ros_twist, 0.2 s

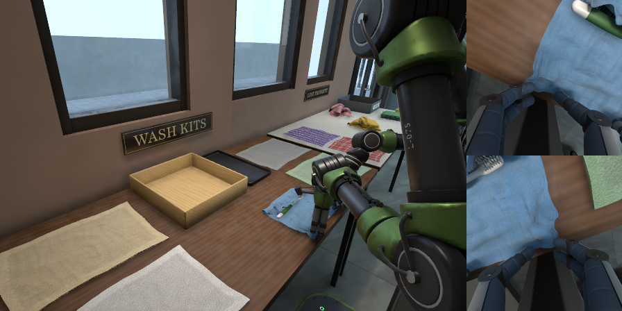R 178 -95 31, 0 0 -100, -31 -95 0, 29, tips 0 -23 146, 12 22 146, -12 22 146. L 184 75 32, 0 0 -100, 34 -94 0, 29, tips 0 24 145, 12 -23 146, -12 -22 147. Base. Camera -16 749 546, 58 -71 -41, -76 -64 4

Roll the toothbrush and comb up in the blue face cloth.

right_twist: {linear: {x: 0.000, y: -0.001, z: -0.026}, angular: {x: 0.00, y: 0.00, z: -0.02}}
right_gripper: {position: 0.029}
right_thumb: {thumb_x: 0.000, thumb_y: 0.000, thumb_z: 0.000}
right_index: {index_x: 0.000, index_y: 0.000, index_z: 0.000}
right_middle: {middle_x: 0.000, middle_y: 0.000, middle_z: 0.000}
left_twist: {linear: {x: 0.000, y: 0.002, z: -0.025}, angular: {x: 0.00, y: 0.00, z: 0.00}}
left_gripper: {position: 0.028}
left_thumb: {thumb_x: 0.000, thumb_y: 0.000, thumb_z: 0.000}
left_index: {index_x: 0.000, index_y: 0.000, index_z: 0.000}
left_middle: {middle_x: 0.000, middle_y: 0.000, middle_z: 0.000}
cmd_vel: {linear: {x: 0.000, y: 0.000}, angular: {z: 0.00}}
